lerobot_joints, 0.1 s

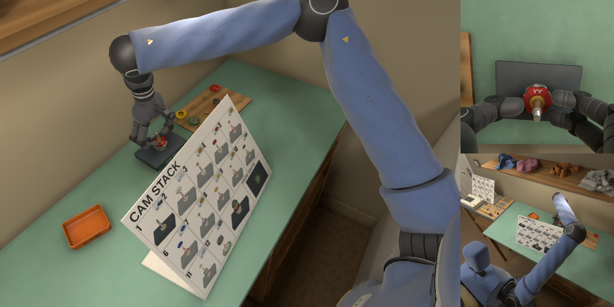R joints 131 16 -128 81 -72 42 55, 868 -114 66, 0 0 -100, -6 100 0, 34, tips 0 -29 159, 15 27 160, -15 27 160. Torso joints 334. Base. Camera 245 228 738, 44 -49 -75, -77 -64 -3
{"j1.pos": 130.6, "j2.pos": 16.1, "j3.pos": -128.4, "j4.pos": 81.4, "j5.pos": -72.2, "j6.pos": 41.6, "j7.pos": 55.3, "grip.pos": 22, "thumb_x.pos": 0.0, "thumb_y.pos": -28.9, "thumb_z.pos": 158.9, "index_x.pos": 15.2, "index_y.pos": 27.4, "index_z.pos": 159.8, "middle_x.pos": -15.2, "middle_y.pos": 27.1, "middle_z.pos": 160.0, "t1.pos": 334.4, "forward.pos": 0.0, "left.pos": 0.0, "turn_left.pos": 0.0}

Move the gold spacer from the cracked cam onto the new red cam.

{"j1.pos": 130.5, "j2.pos": 16.2, "j3.pos": -128.3, "j4.pos": 81.6, "j5.pos": -72.1, "j6.pos": 41.5, "j7.pos": 55.3, "grip.pos": 18, "thumb_x.pos": 0.0, "thumb_y.pos": -25.9, "thumb_z.pos": 158.9, "index_x.pos": 15.2, "index_y.pos": 22.4, "index_z.pos": 159.8, "middle_x.pos": -15.2, "middle_y.pos": 22.1, "middle_z.pos": 160.0, "t1.pos": 334.3, "forward.pos": 0.0, "left.pos": -0.1, "turn_left.pos": 0.0}
